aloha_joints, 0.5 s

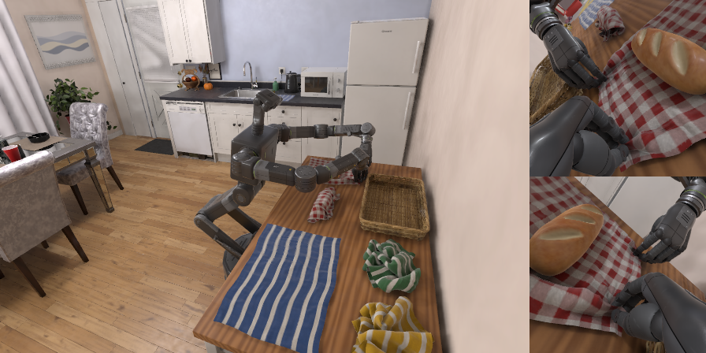R joints 95 7 -79 60 105 -67 -42, 576 83 875, 2 0 -100, 1 100 0, 0, tips 16 57 121, 21 69 125, 4 66 124, -12 62 122, -27 65 109. L joints 87 44 -64 63 110 -89 -72, 583 270 875, 3 -2 -100, 1 100 -2, 0, tips 15 -39 123, 22 -50 126, 4 -48 125, -12 -47 121, -28 -49 109. Torso joints 185. Base. Camera 674 -1342 1674, -36 80 -48, 92 38 -6
[1.523, 0.762, -1.112, 1.093, 1.921, -1.558, -1.261, 0.00, 0.015, -0.039, 0.123, 0.022, -0.050, 0.126, 0.004, -0.048, 0.125, -0.012, -0.047, 0.121, -0.028, -0.049, 0.109, 1.664, 0.130, -1.387, 1.041, 1.828, -1.170, -0.731, 0.00, 0.016, 0.057, 0.121, 0.021, 0.069, 0.125, 0.004, 0.066, 0.124, -0.012, 0.062, 0.122, -0.027, 0.065, 0.109, 0.185, 0.000, 0.000, 0.000]

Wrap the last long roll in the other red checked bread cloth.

[1.517, 0.759, -1.115, 1.094, 1.916, -1.552, -1.260, 0.00, 0.016, -0.052, 0.119, 0.020, -0.039, 0.121, 0.004, -0.044, 0.123, -0.012, -0.047, 0.121, -0.028, -0.049, 0.109, 1.661, 0.120, -1.395, 1.029, 1.821, -1.173, -0.732, 0.00, 0.017, 0.063, 0.118, 0.021, 0.058, 0.123, 0.004, 0.064, 0.124, -0.013, 0.062, 0.122, -0.028, 0.065, 0.109, 0.184, 0.000, 0.000, 0.000]
